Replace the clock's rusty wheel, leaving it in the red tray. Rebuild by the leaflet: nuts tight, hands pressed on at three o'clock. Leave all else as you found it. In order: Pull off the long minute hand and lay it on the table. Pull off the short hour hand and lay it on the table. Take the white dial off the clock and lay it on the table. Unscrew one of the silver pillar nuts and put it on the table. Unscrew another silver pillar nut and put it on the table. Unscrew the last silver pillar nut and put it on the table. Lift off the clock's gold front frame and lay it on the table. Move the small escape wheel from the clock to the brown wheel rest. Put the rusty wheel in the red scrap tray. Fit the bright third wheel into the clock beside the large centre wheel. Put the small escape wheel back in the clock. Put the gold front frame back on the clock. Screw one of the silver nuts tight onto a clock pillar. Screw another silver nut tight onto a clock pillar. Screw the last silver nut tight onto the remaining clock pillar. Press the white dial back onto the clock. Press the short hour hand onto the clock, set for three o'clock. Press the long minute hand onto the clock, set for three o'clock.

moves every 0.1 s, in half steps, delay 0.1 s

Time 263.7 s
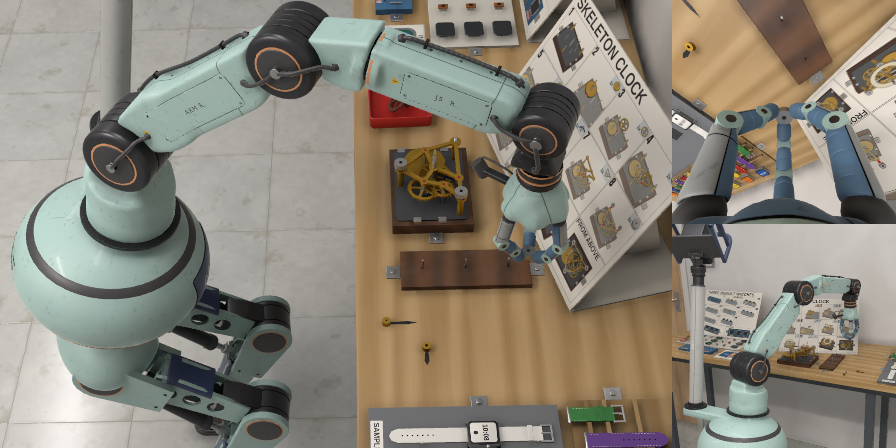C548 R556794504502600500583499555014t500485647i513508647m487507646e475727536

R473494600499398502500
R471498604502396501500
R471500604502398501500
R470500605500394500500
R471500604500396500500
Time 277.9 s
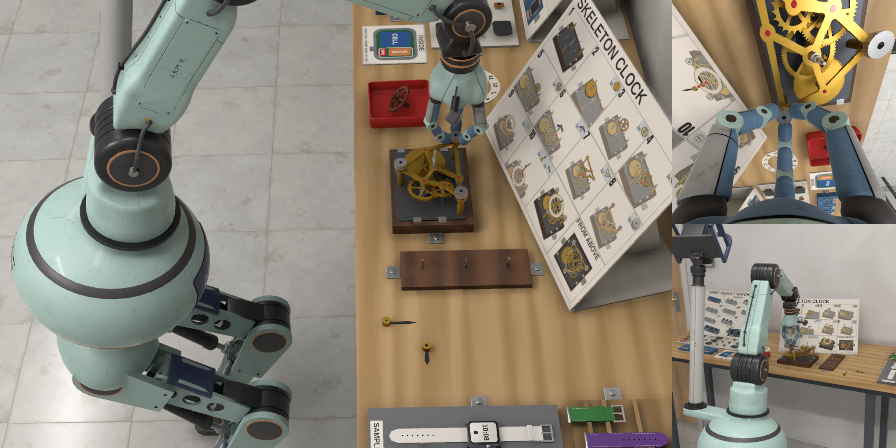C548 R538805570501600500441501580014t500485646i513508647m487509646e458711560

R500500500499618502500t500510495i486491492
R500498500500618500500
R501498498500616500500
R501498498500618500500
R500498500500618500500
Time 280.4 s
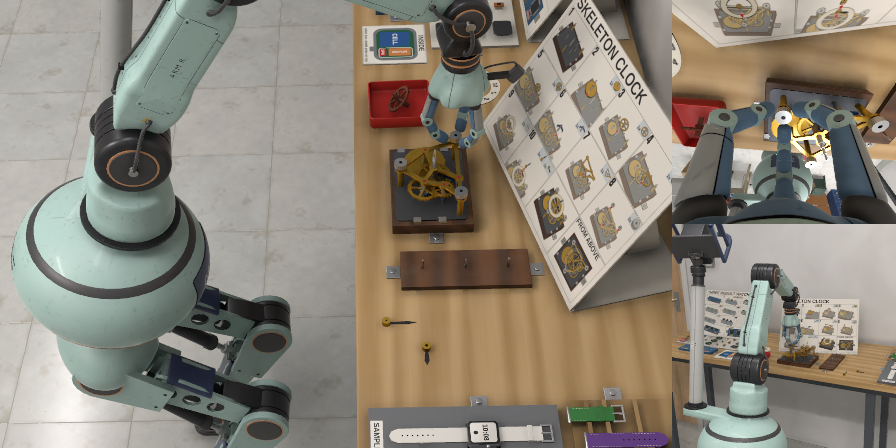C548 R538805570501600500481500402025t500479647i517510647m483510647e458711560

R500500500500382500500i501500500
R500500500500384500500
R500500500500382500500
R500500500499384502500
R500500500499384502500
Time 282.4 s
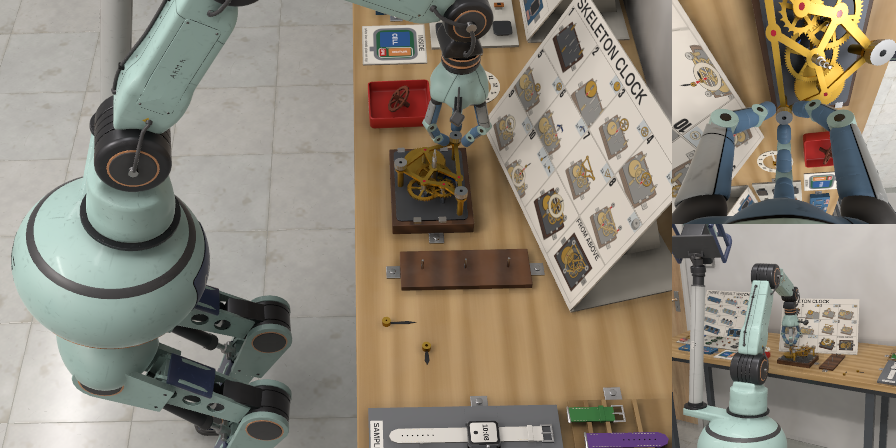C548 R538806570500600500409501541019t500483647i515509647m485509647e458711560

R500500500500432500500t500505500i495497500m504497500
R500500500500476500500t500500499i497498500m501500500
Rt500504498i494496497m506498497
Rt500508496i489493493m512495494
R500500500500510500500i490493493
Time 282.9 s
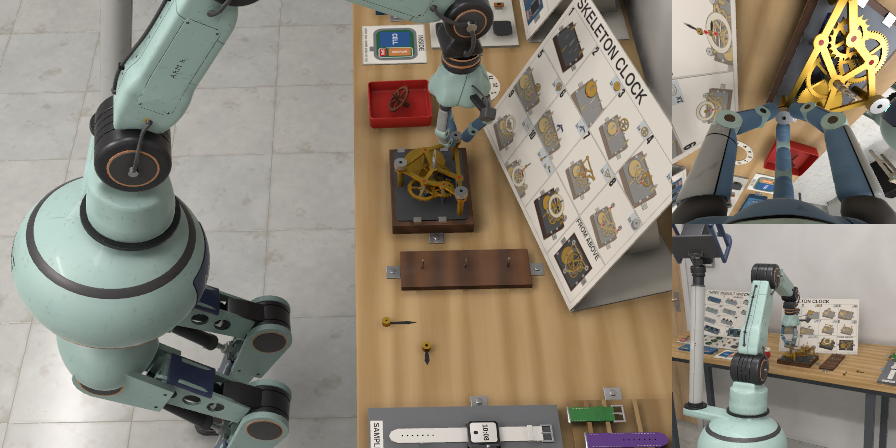C548 R538806570500600499401500512014t500485646i512507647m486507647e458711560

R500500500500550500500i491494494
R500500500500594500500
R500498500500614500500t500508496i489495494
R500498500498618499500t500509496i487495494m511493494
R500500500498616499500t500510495i485495492m511491492
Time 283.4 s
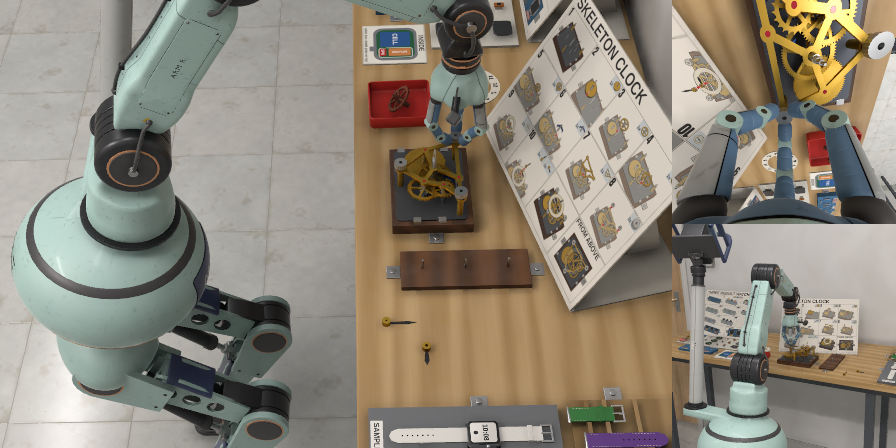C548 R538806570501600499440501580014t500485646i514506647m487509647e458711560

R500500500500618500500i484495492m512490492
R500498500500618500500
R502498501500616500500
R502498501500616500500
R502498501500616500500
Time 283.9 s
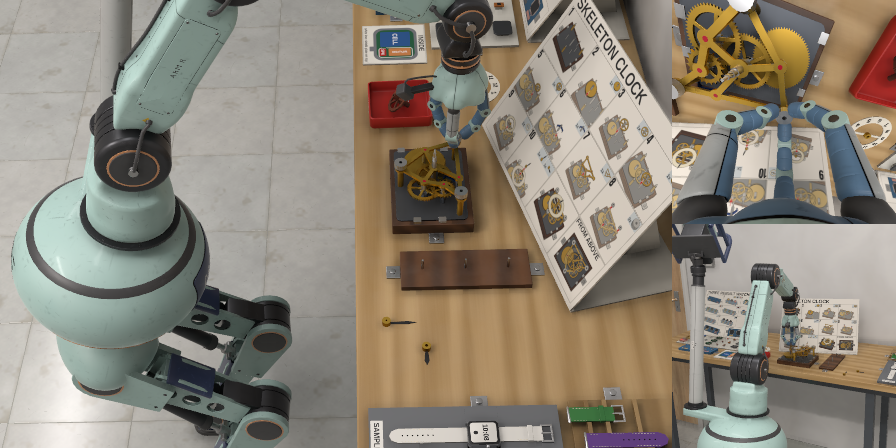C548 R538806570500600500546500589014t500485646i514506647m487508646e458711560

R502498501500616500500
R500498500501618498500
R501498498498618499500i484496492m511490493
R501498498500616500500
R503500499500616500500
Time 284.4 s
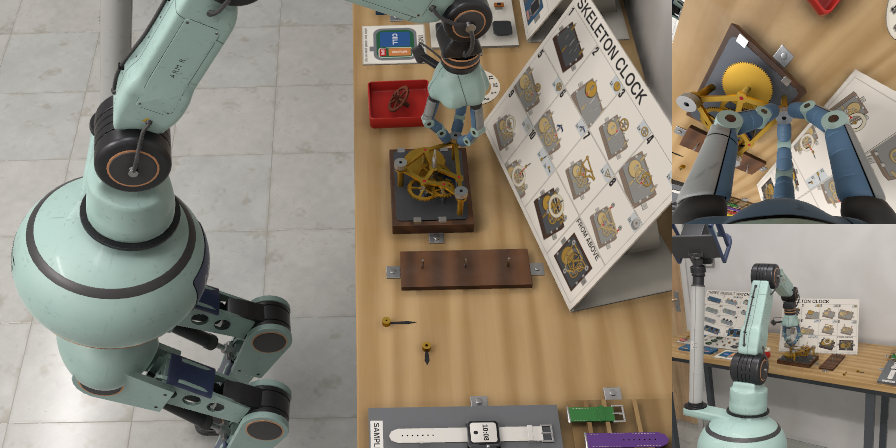C548 R538806570501600500600499498014t500485646i513506646m487507646e458711560

R501498498500618500500
R501498498500616500500
R501498498500616500500
R499498497498616499500
R498498499498616499500
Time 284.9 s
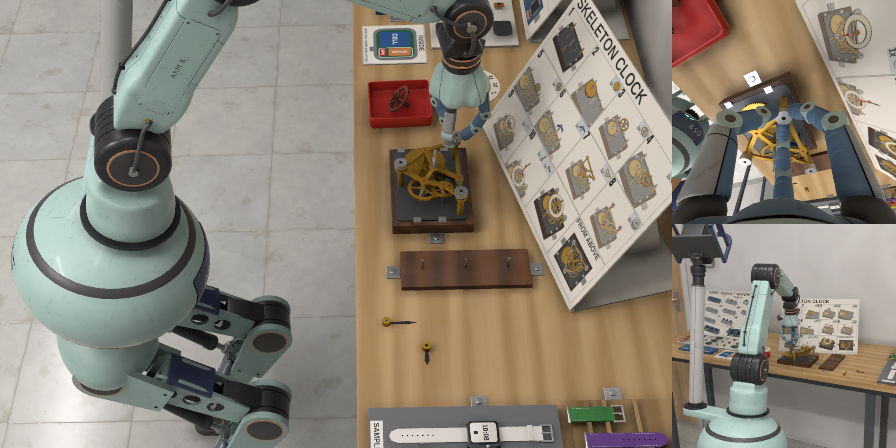C548 R538806570501600500542499409014t500485646i512507646m486506646e458711560

R498498499500618500500
R498500499500616500500t500511495m513493493
R500498500500616500500
R500498500500616500500t500508497i489496495m510495495
R498500499500616500500t500502499i496499498m503497498
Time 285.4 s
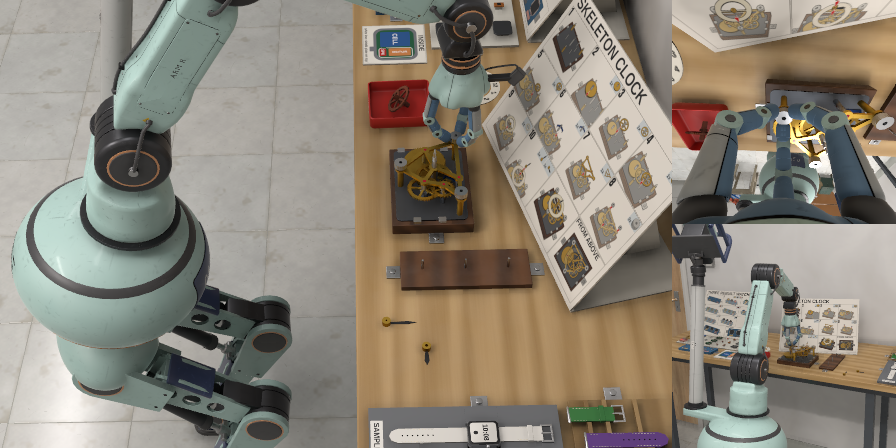C548 R538806570501600500437501423014t500485646i512507646m486507646e458711560

R498498499500610500500t500498500i501500500m499499500
R500498500500568500500t500496500i503502500m497501500
R500500500499516502500t500496500i503503500m496501500
R499500502499454502500
R500500500500404500500i503502500m498501500
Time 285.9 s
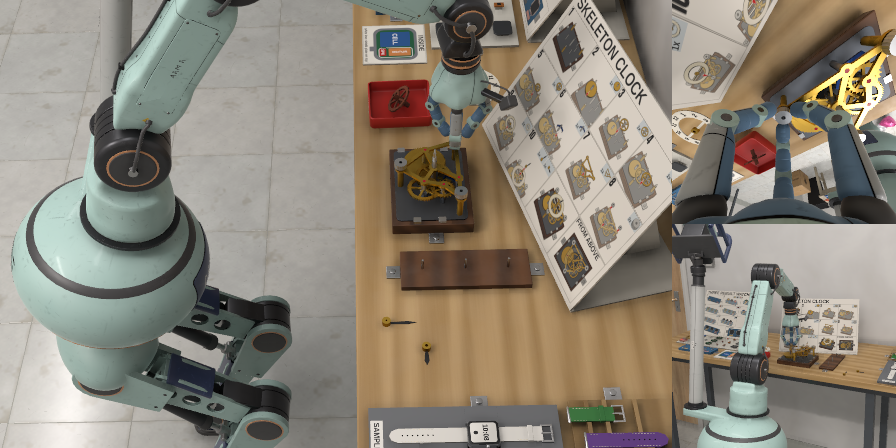C548 R538806570500600500413500451023t500480647i516509647m482508647e458711560

R500500500501386498500m500502500
R500500500501384498500
R500500500500382500500t500499500
R500500500500384500500
R500500500500382500500
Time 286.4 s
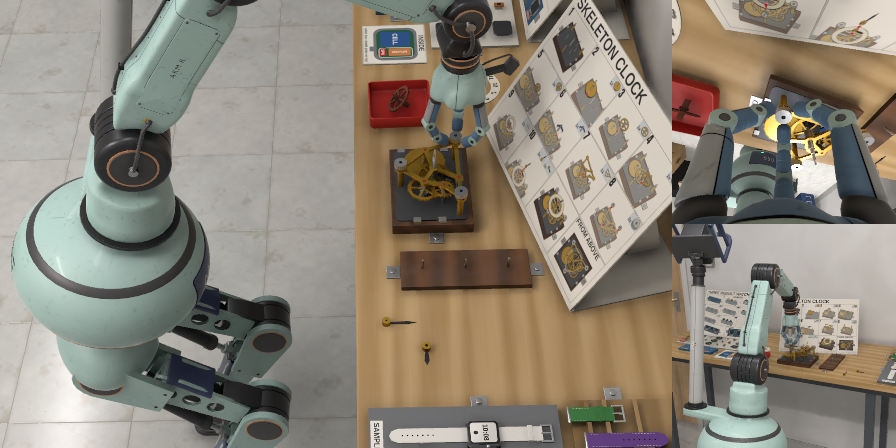C548 R538806570501600500505500400025t500479647i518510647m482510647e458711560

R500500500500384500500
R500500500500384500500
R500500500500384500500
R500500500500382500500
R500500500499384502500
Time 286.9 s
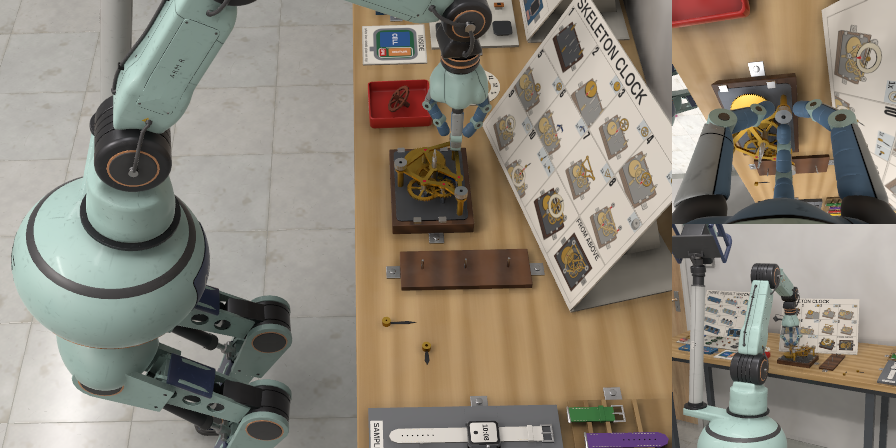C548 R538806570501600500592499461026t500479647i518510647m482510647e458711560

R500500500499384502500
R500502500502384501500
R500500500502384501500
R500500500500384500500
R500500500500382500500
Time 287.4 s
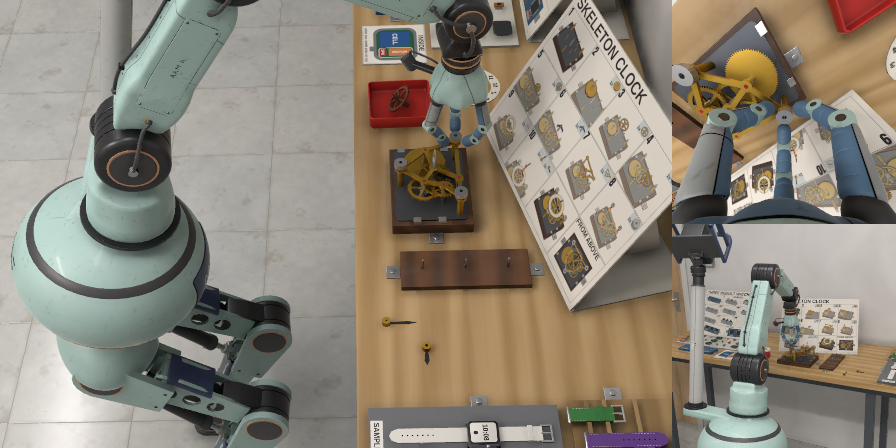C548 R538806570501600500576500565026t500479647i518510647m482510647e458711560

R500500500500382500500
R500500500500382500500
R500500500500382500500
R500500500500382500500
R500500500500384500500
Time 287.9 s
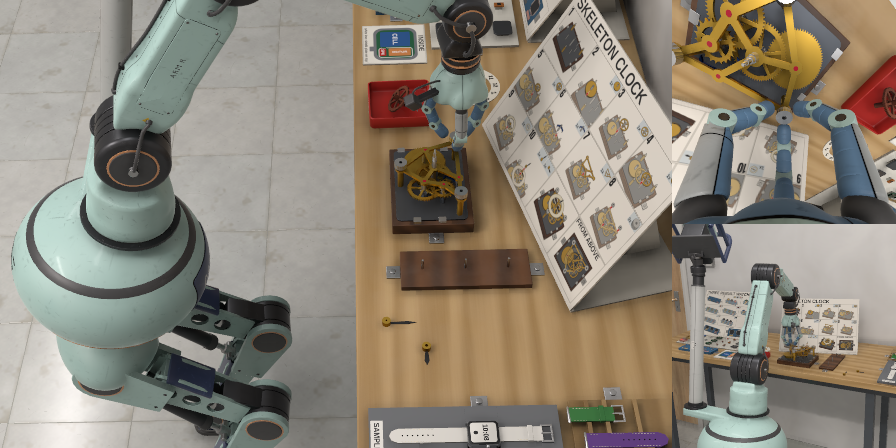C548 R538806570501600500463501593026t500479647i518510647m482510647e458711560

R500500500500384500500
R500500500500384500500t500505500i495497500m505497500
R502500501500382500500
R500500500500392500500t500505500
R500500500500434500500t500505500i495497500m505497500
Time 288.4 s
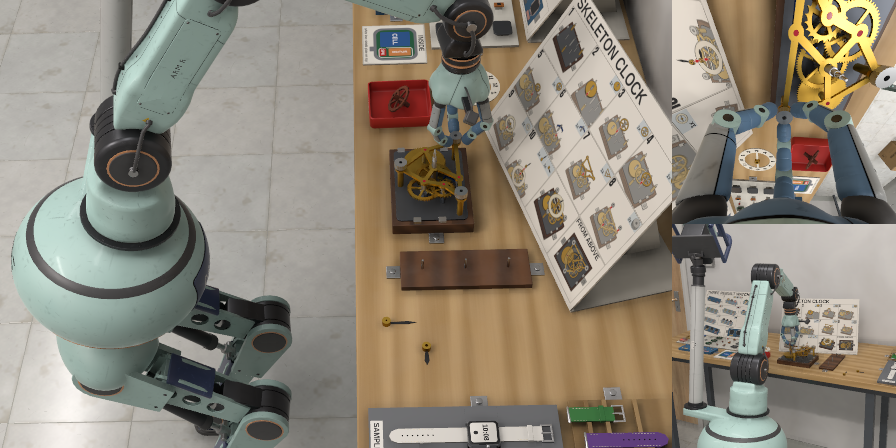C548 R538806570501600499402501522017t500483647i514508647m485508647e458711560

R500500500500476500500t500501499i498499499m502500499
Rt500504498i493496496m508497496
Rt500508496i489493493m513495493
R500500500500510500500t500509496i489492493
R500498500500550500500t500509496i488492493m514495493
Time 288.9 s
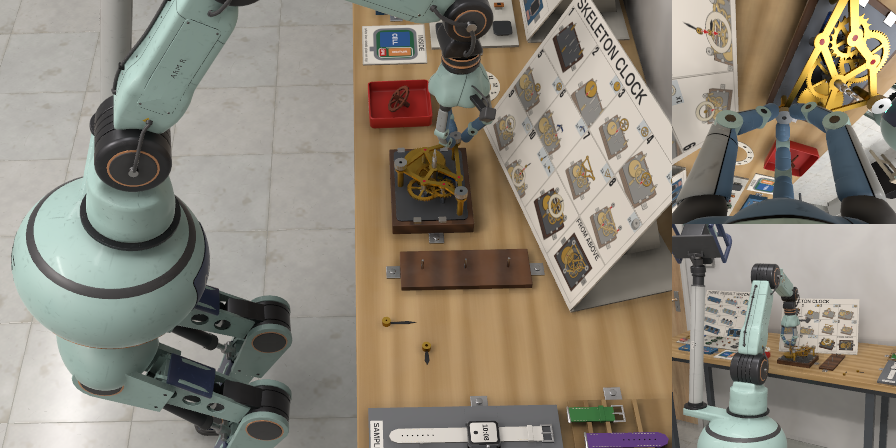C548 R538806570501600499401501514014t500485646i513508647m486506647e458711560

R500498500501594498500
R500498500501614498500t500509495i486493492m514494492
R498498499500616500500t500511494i484492491m515492491
R500500500499618502500t500512494i482491490m517491490
R500498500499616502500t500513494i481491489
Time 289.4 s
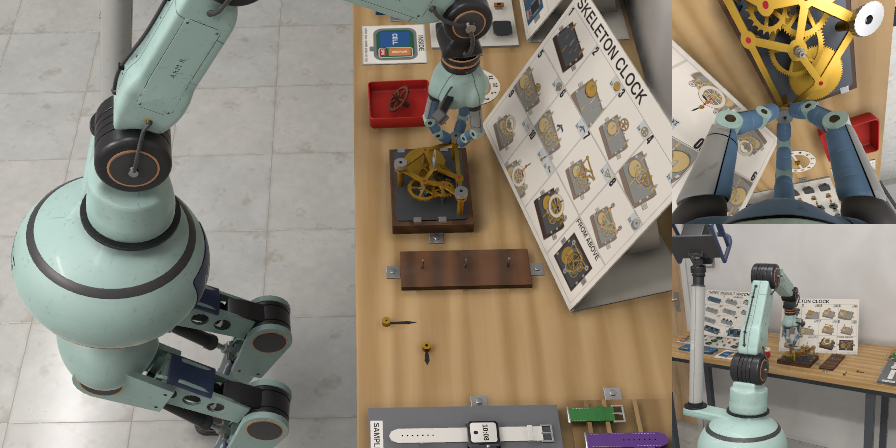C548 R538806570500600499470501596013t500485646i514507647m487506646e458711560

R498498499500616500500
R498498499501616498500
R500498500500618500500
R500498500500616500500
R500498500500618500500
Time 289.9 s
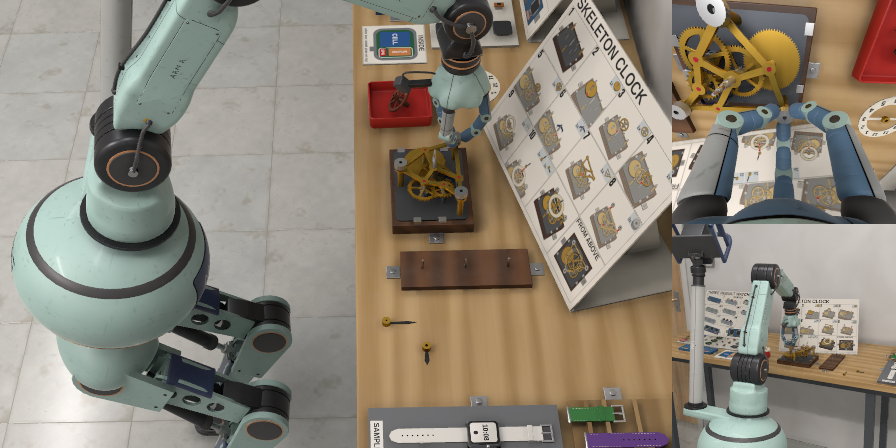C548 R538806570501600500565500576013t500486646i513507647m487506646e458711560

R500498500500616500500
R502498501500616500500
R502498501500616500500
R502498501500616500500
R502498501498618499500
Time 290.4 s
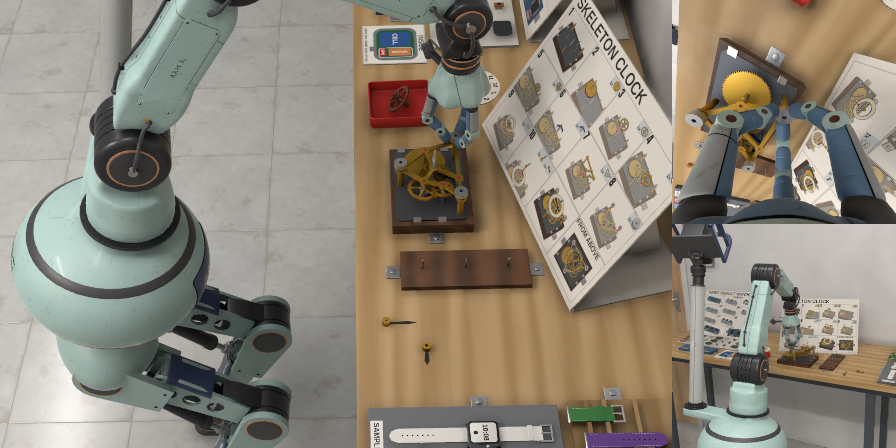C548 R538806570500600500597500475013t500485646i513507646m487506646e458711560

R502498501498616499500
R502498501500618500500
R503500499501618498500
R501498498499618497500
R500498500500616500500t500513493m518494490
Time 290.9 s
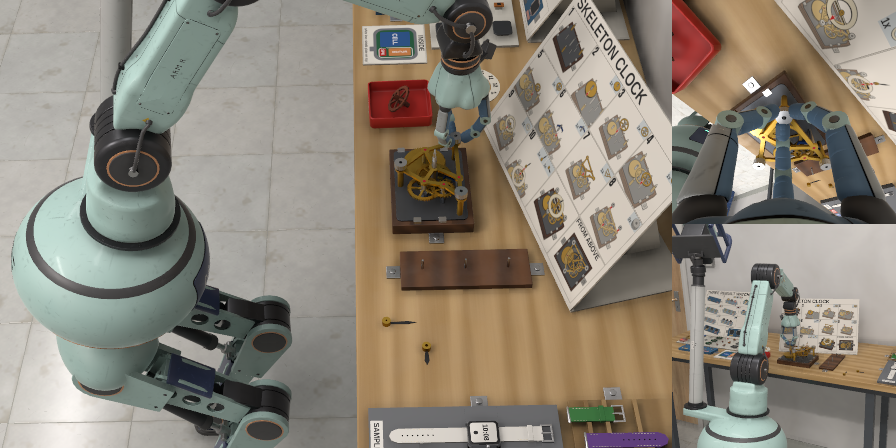C548 R538806570501600500520499402013t500485646i513507646m487506646e458711560

R503500499500618500500
R501498498500618500500
R501498498500616500500
R501500498500618500500i481493489m517490489
R500498500498610499500t500512494i480496490m515487490
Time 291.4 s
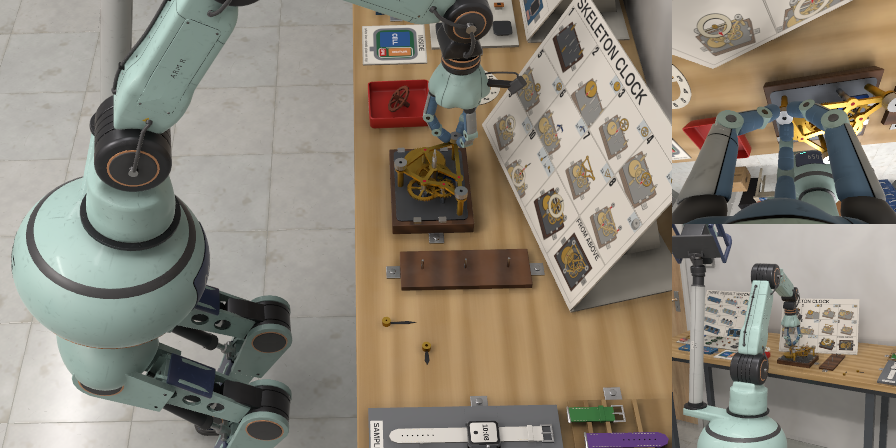C548 R538806570501600500421501439013t500486646i514503646m490511646e458711560

R498498499498566499500i479498489m514485489
R498498499500522500500t500507496i483502493m508487493
Rt500508496i482502493m509485493
Rt500510495i480502491m511484491
Rt500511494i479501490m513484489
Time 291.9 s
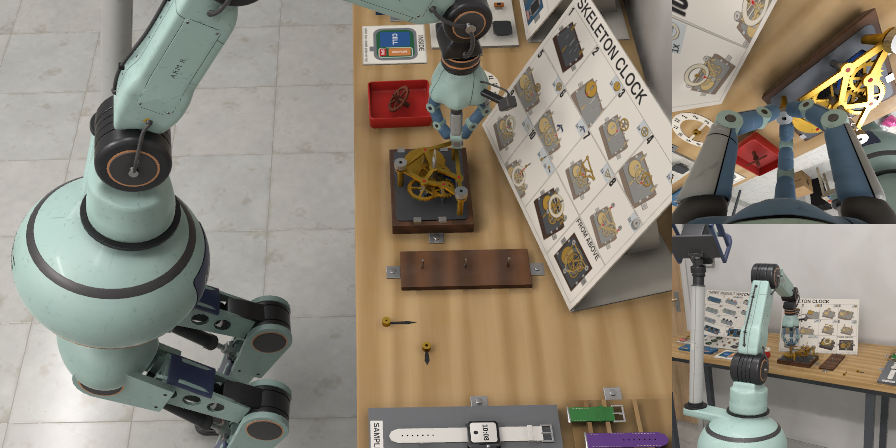C548 R538806570501600500406501465013t500486646i514504646m488510646e458711560

Rt500512494i478500490m514483489
Rt500506497i490498495m508492495
Rt500499500i500499500m500500501
Rt500498500i502501500m498501500
Rt500496500i503503500m496502500
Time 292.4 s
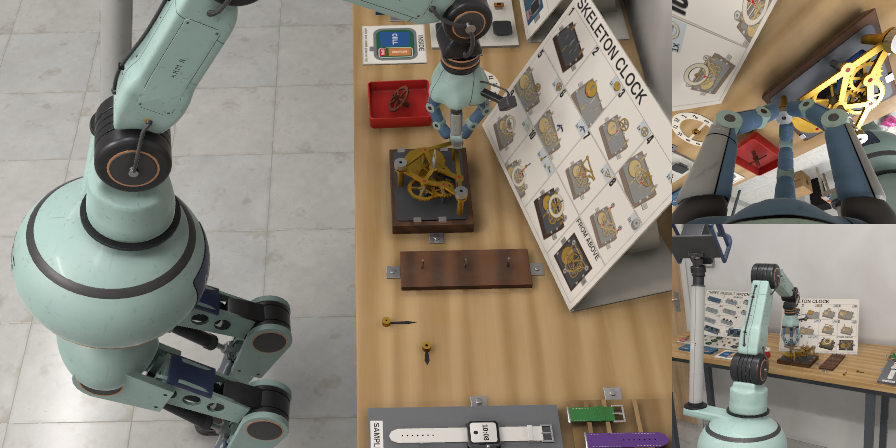C548 R538806570501600500406501465017t500484646i516503647m488511647e458711560

R500500500t500494500i505506500m493502499
Rt500494500i504507500m494501500
Rt500497500m496500500
Ri501503500
Ri500501500
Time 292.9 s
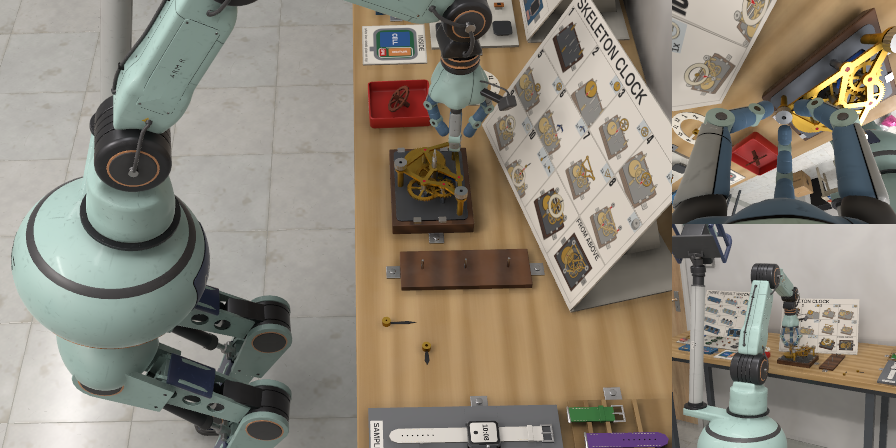C548 R538806570501600500406501465029t500478647i520511646m481512647e458711560

Rt500500501
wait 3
R500474500500480500500
R501448503500458500500
R502442511500432500500
R502454523499412502500
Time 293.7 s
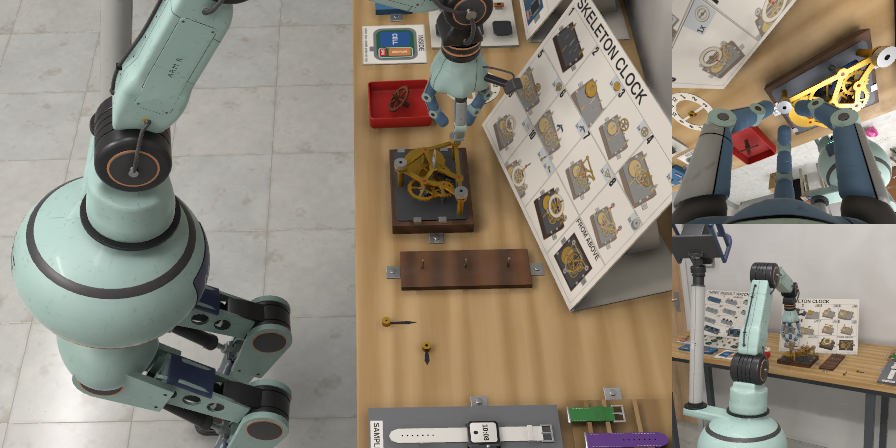C548 R538797571501600500421501438029t500478647i520511646m481512647e455709560

R501468537499402502500
R502484547500400500500
R503494553502400501500
R504498548502410501500
R501500530500444500500
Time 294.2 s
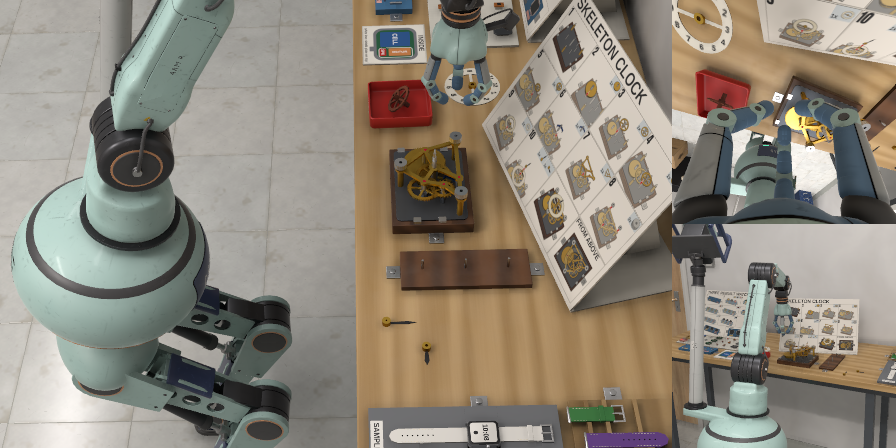C548 R539792583501600499501499400029t500478647i520511646m481512647e456710564

R500500510
hold
hold
Rt500497501i502502501m497501501
Rt500483505i514509505m485508505
Rt500463505i533519505m467519505
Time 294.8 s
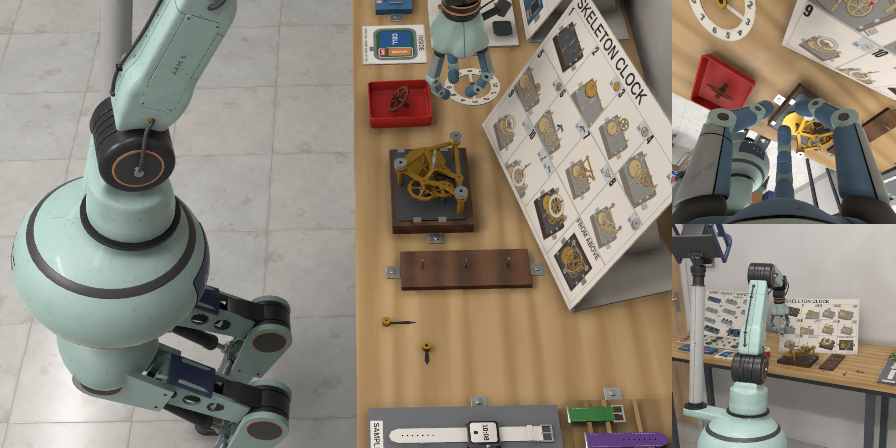C548 R539792584501600499509499400032t500476648i521512647m479512647e457710564

Rt500452500i544525500m456525500
Rt500458495i538521495m462522495
Rt500474494
hold
hold
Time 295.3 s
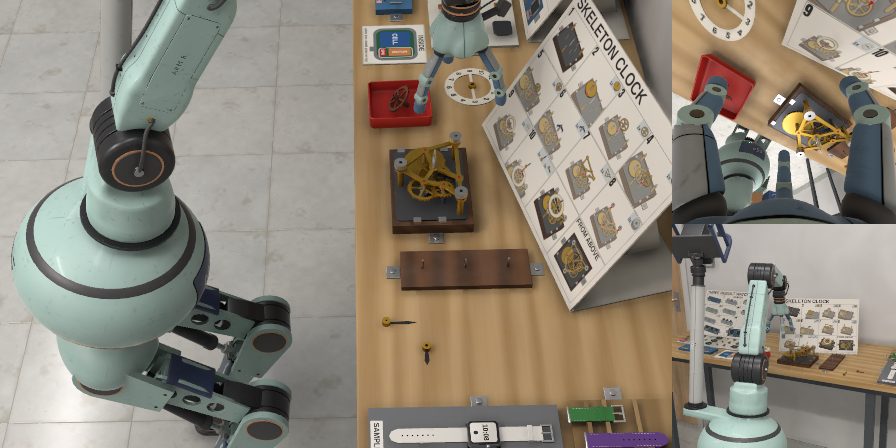C548 R539792584501600499509499400142t500419647i569540647m431540647e457710564

hold
Rt500501500
R504500515500480500500t500514500i489494500m510494500
R514500541500446500500t500513500
R521502562500420500500t500511500i490495500m509494500
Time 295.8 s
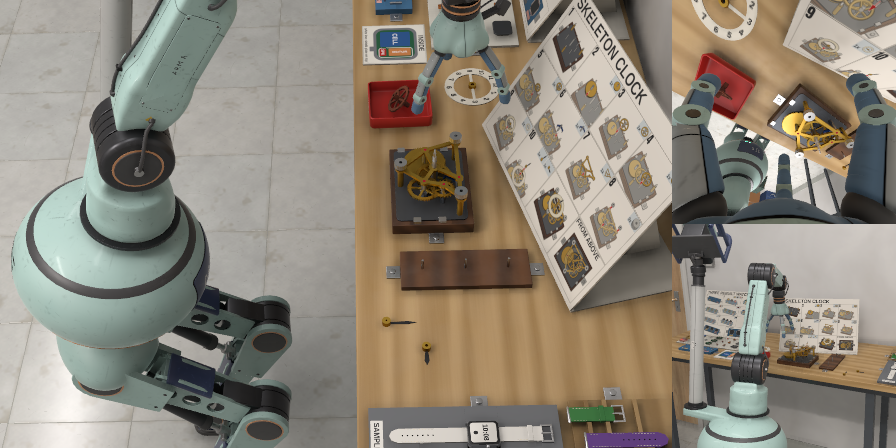C548 R540792588501600499528499404128t500428647i562536647m437536647e458712566

R526502573500408500500t500506500i491495500m509495500
R524500574502404501500t500506500i490494500m509495500
R524500574502402501500t500505500i490494500m509495500
R524504574500400500500t500506500i490495500m509495500
R524510574500402500500t500507500i490494500m509495500
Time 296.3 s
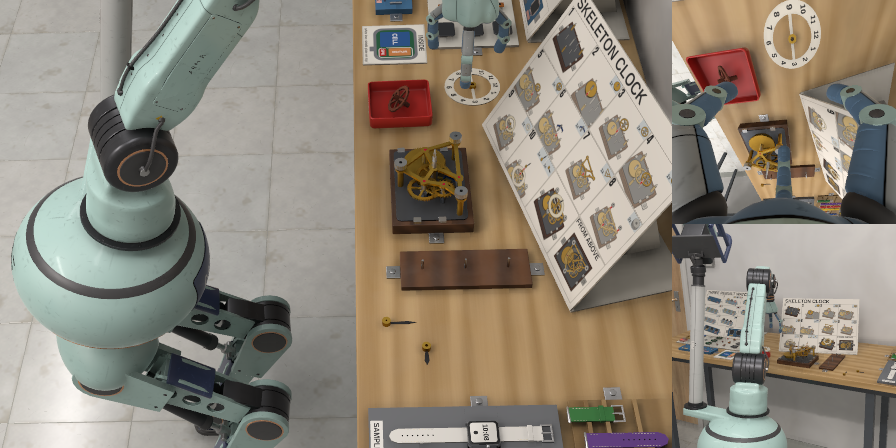C548 R546792607501600499590499456105t500437647i550529647m448530647e468720575

R522526568502402501500t500508500i490494500m509495500
R517546553502402501500t500508500i490494497m509494500
R513562535501402498500t500508500i490494492m510494496
R506574516501400498500t500508500i490494489m510494492
R501576506502404501500t500508500i490494489m511494487
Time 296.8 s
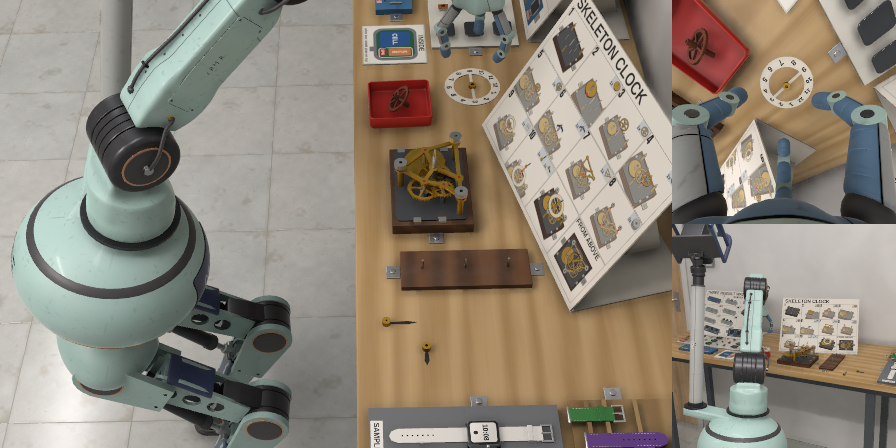C548 R551804621501600499588499547073t500449647i534519642m463521645e475729583

R500572500502410501500t500511493i490495493m510494489
R498552499500436500500t500512490i491495497m509495494
R498522499501470498500t500512488i494497499m509495498
R500502500t500512491i495497499
R501498498500500500500t500509495i495497499m505497499
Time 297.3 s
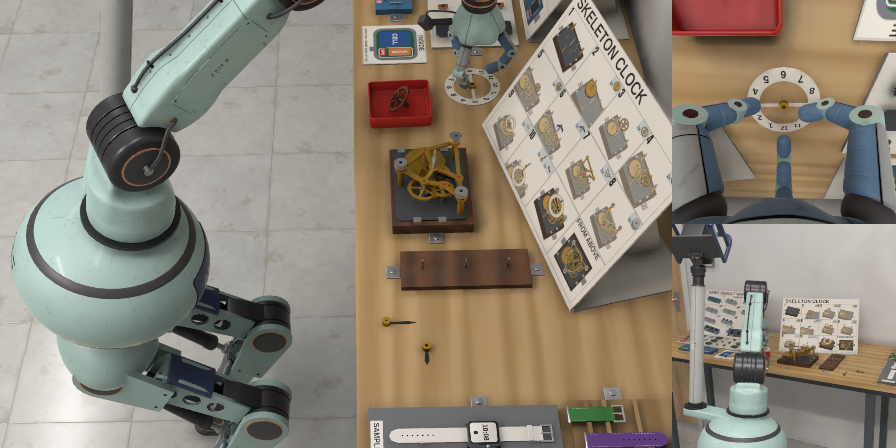C548 R551817622501600500548499588037t500468634i521512633m479512633e476731583

Rt500506499m505497500
Rt500504500i497498500
R500500500t500504500m502499500
Rt500507500
Rt500504499i498499499m503498498
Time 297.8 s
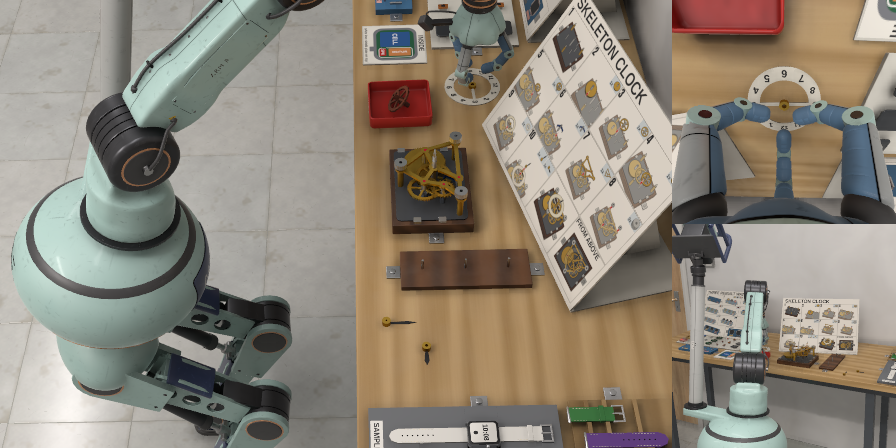C548 R551817621501600500548500587025t500476633i516509632m483510633e477732584

Rt500504500i500501500m500500499
Rt500502498i496498498m504498498
Rt500501500i501500501m499501501
hold
Ri502501501
hold
R500508500
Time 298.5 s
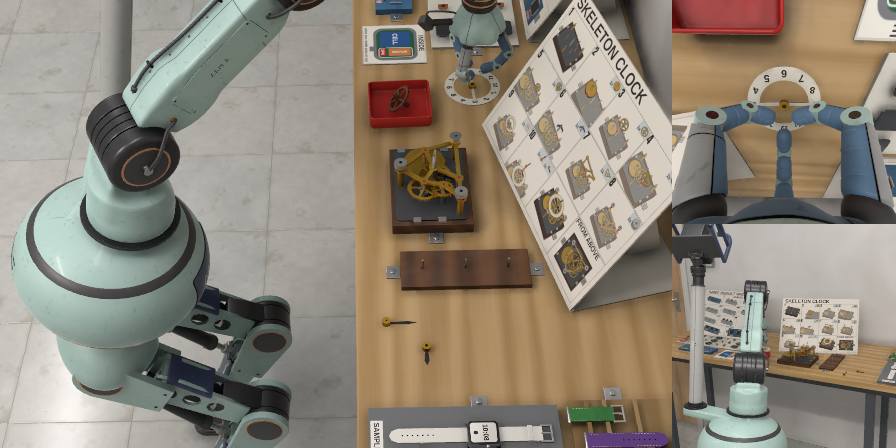C548 R551817621501600500549500587021t500481632i516509633m484509633e477732584

R497524501
R497534501
R500532500
R500524500
R500520500
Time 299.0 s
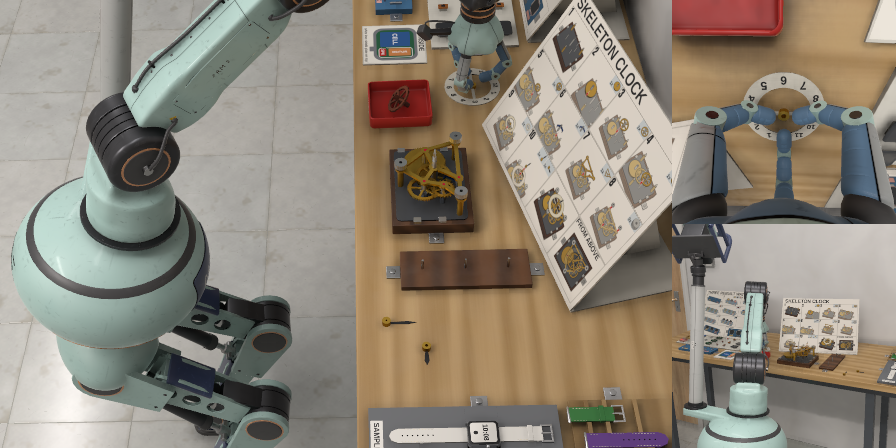C548 R551824622501600500549500587022t500481632i516509633m484510633e478733584

R500512500
hold
hold
R500500500t500505500i496497500m504497500
hold
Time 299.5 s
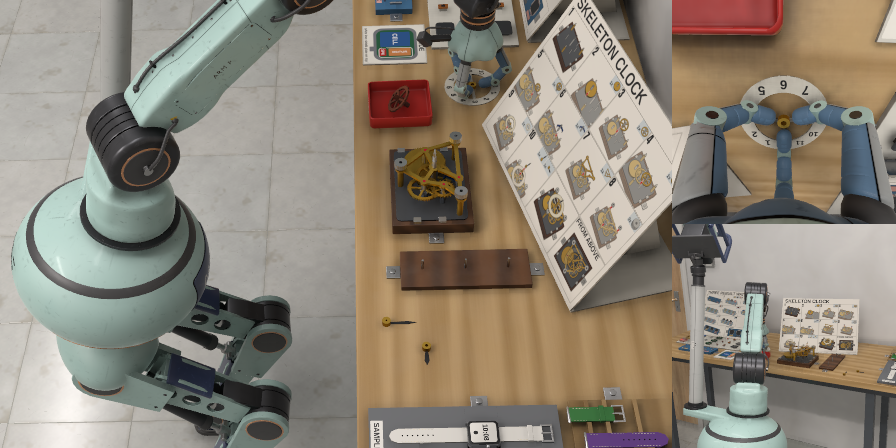C548 R551826622501600500549500587020t500482632i516509633m484509633e478734584

Rt500505500i496497500m505497500
Rt500504500i495498500m505497500
Rt500499500i495498500m500500499
Ri495498500m500500499
Ri494497499
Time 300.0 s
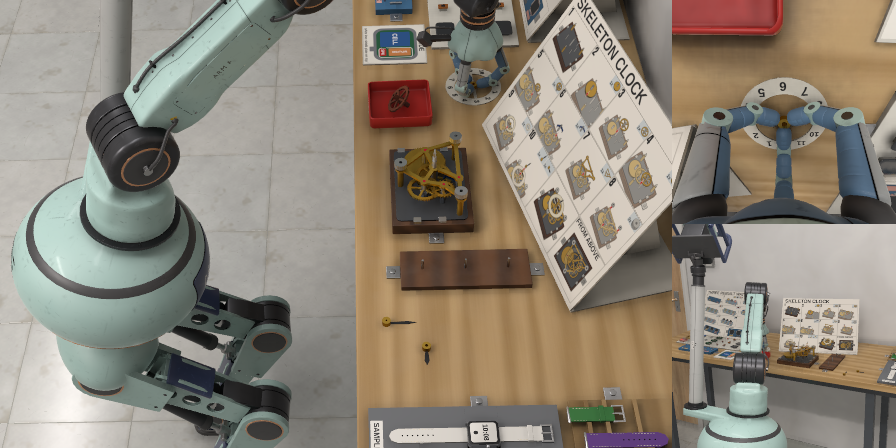C548 R551826622501600500549500587013t500485633i511505634m486507633e478734584

Rt500503499i496499497m504498498
Rt500508495i490495491m511494492
Rt500512492i485493486m517491487
Ri486493488
Rt500508495i490496492m514492490
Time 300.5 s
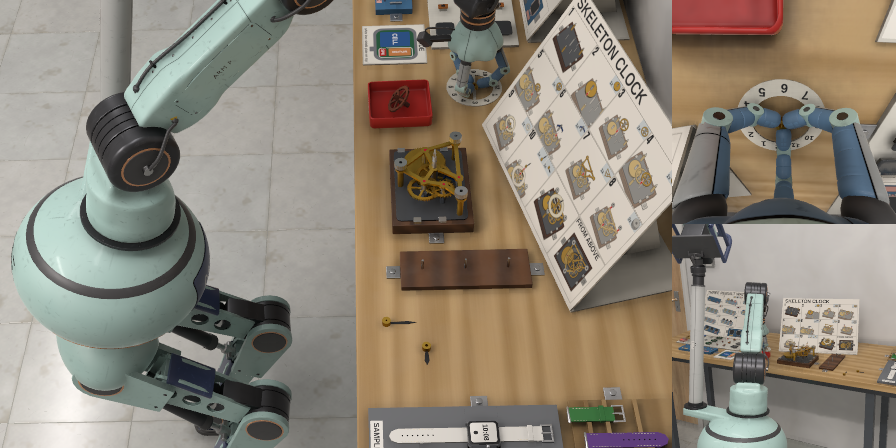C548 R551826622501600500549500587008t500487632i508503631m487507633e478734584

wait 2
R500480500i490496493
R500458500
R500428500500502500500
R500408500
R496398495
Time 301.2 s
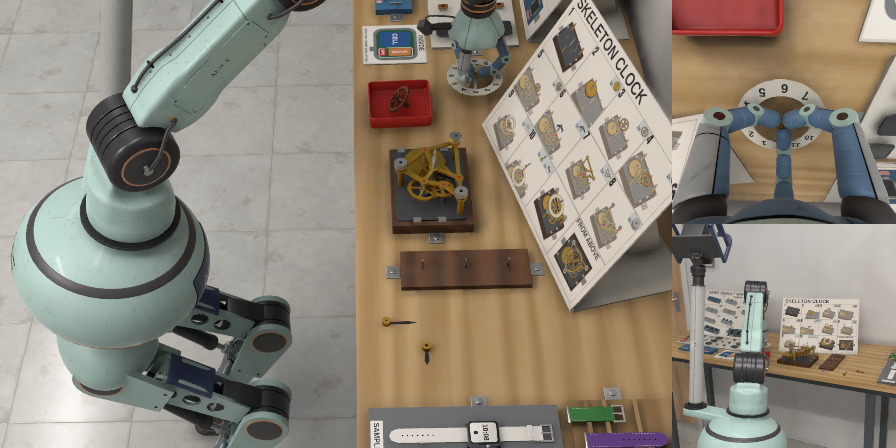C548 R551814621501600500549500587008t500487632i508503631m487507633e475730583

R492404483t500509494i488496492m516491488
R483430450t500510493i487495490m517490486
R474464417500502500500t500512492i485494488m519489484
R468486401t500508494i489496492m515492488
R464496396t500509494m516491487
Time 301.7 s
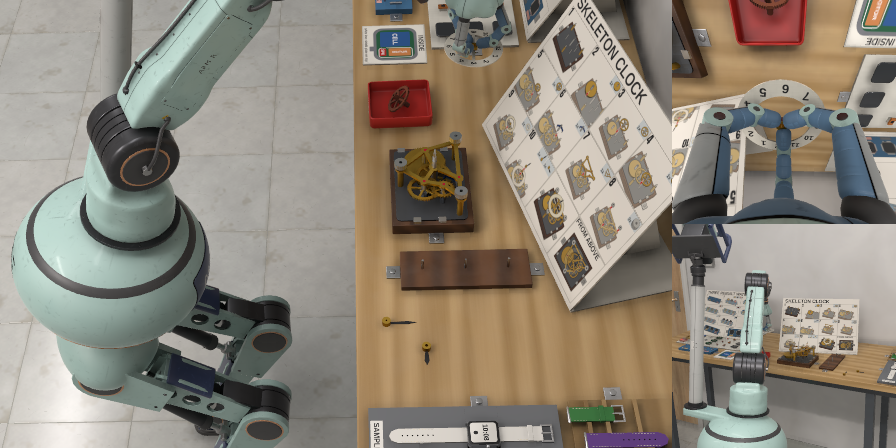C548 R546796608501600500550499587008t500488632i508504632m487507633e466718573

R464500396499502502500t500510493i487494490m518490485
R465498399t500511491i485494488m519489483
R466498397
R466500397t500511492i485494489
R466500397
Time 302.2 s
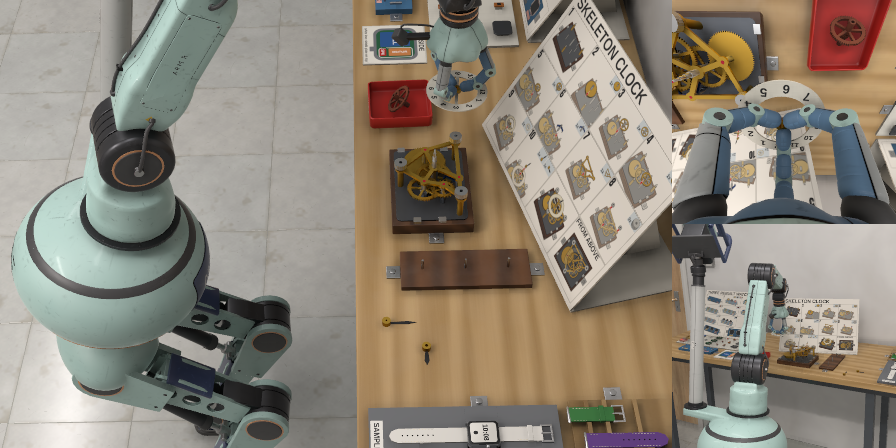C548 R536796580501600500551499586008t500488632i508504631m487507633e453708561

R465500399499502502500
R470508412
R476516428
R486512459
hold
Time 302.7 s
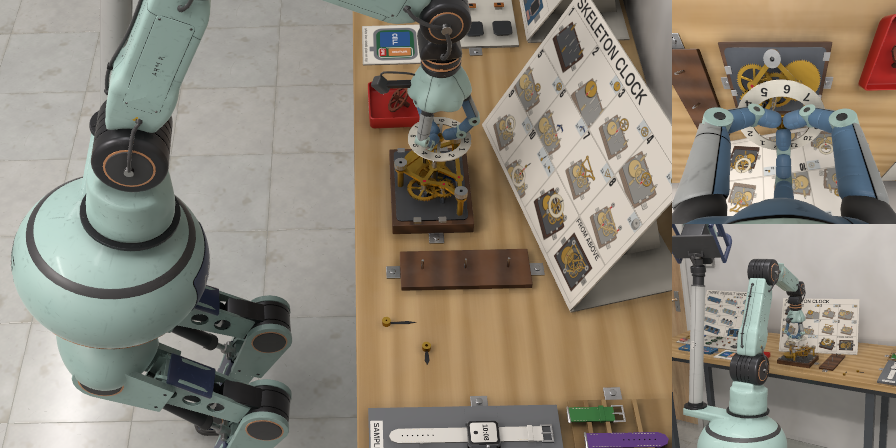C548 R528798556501600500551499586008t500488632i507504632m486507633e447705556

R500500500t500510493i488495491m518491485
R500500500t500507495i491497494m516492488
hold
hold
R499502502500494500500m516492487
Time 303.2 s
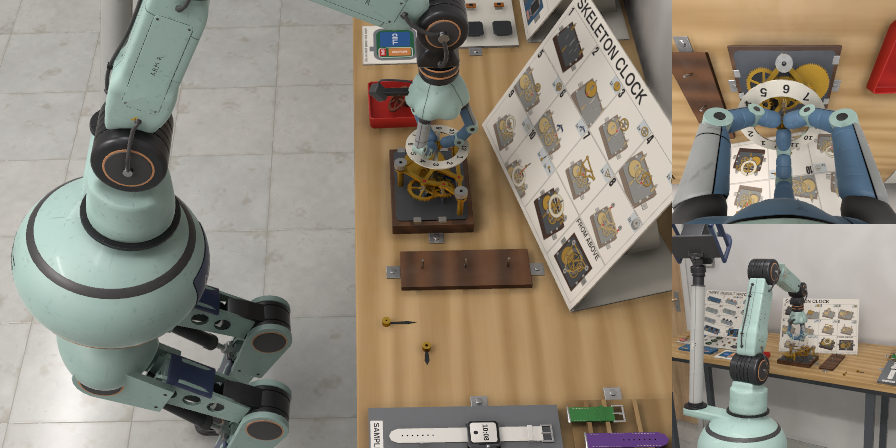C548 R528798556500600500551500586008t500488632i508504632m487507633e447705556

R496506502500488500500
R496506502500484500500
R496506502500484500500
R499512502
R500518500
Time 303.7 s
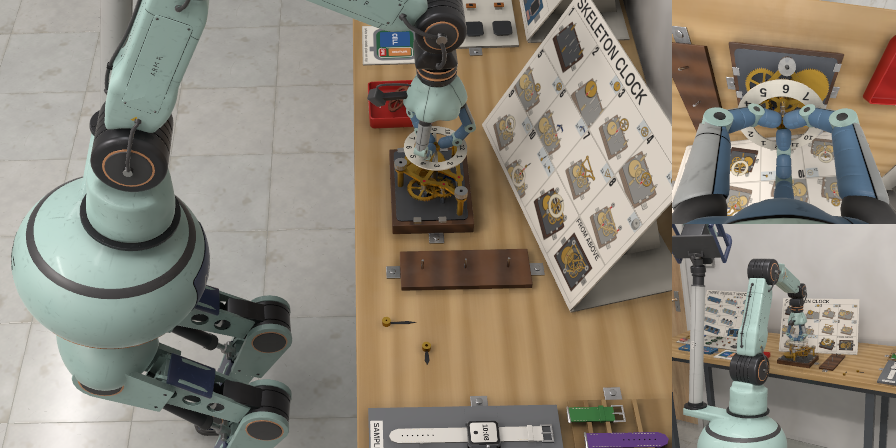C548 R527800556500600500541500591008t500488632i508504632m487507633e447705556

R500520500
R500518500
R500514500i491498495
R500508500
hold
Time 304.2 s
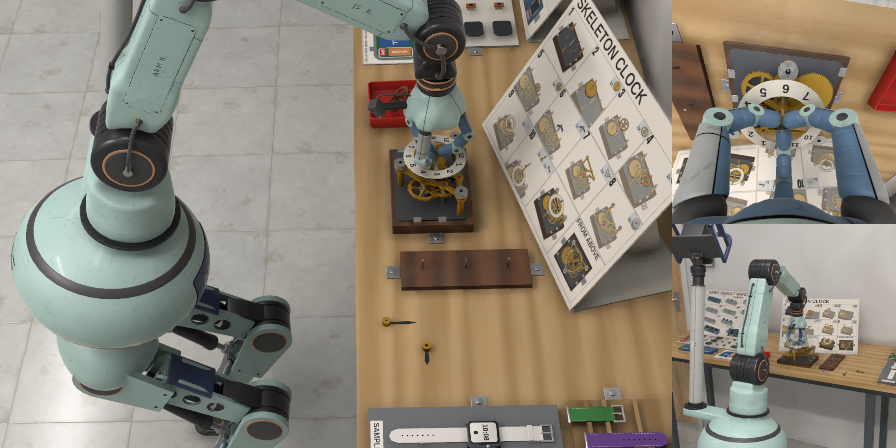C548 R527804556500600500541500591008t500488632i508504632m487507633e449706556

R500504500500498500500t500509494i489497494m518491485
Rt500510492i488496492m519490483
R499504502500500500500t500511491i486495490m521489481
Ri486495491
Rt500511492m520490482
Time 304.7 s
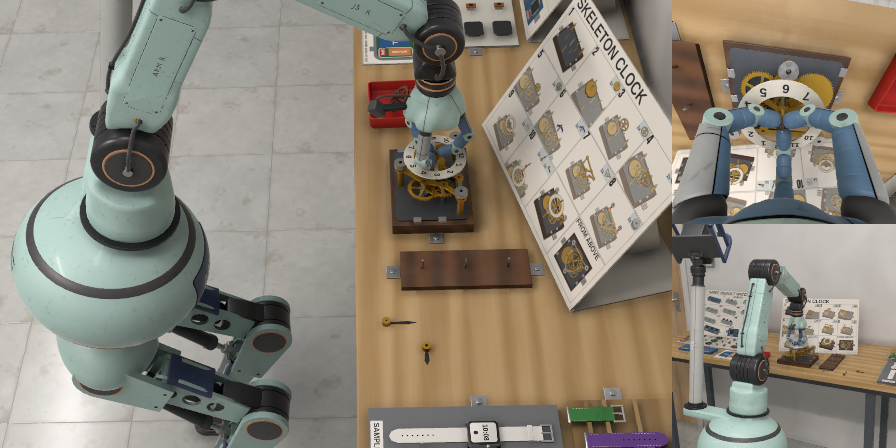C548 R527804556501600500541500591008t500488632i508504632m487507633e448706556

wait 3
R499504502
hold
R498504503
hold
Rt500510493i488497493m519491483
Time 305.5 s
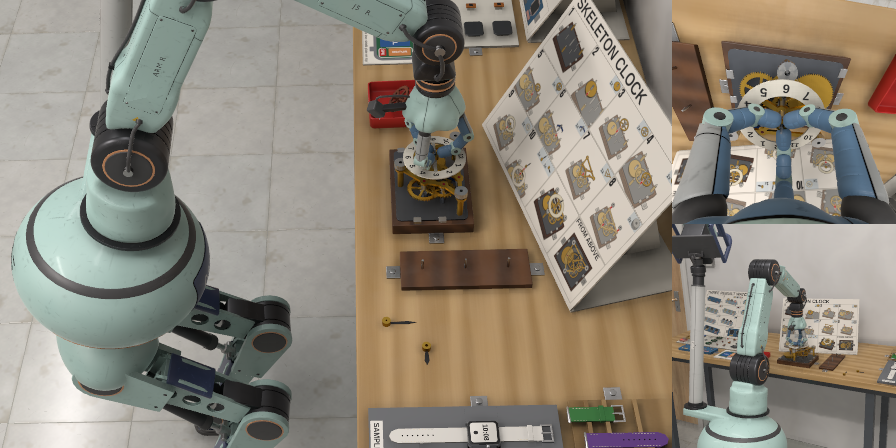C548 R527805556501600500541500591008t500488632i507504632m487507633e448706557

Rt500511492i486496491m521490481
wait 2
R500502500
R500506500
R500506500t500510493i488497493m519491483
R500504500t500507495i492499496m517492486
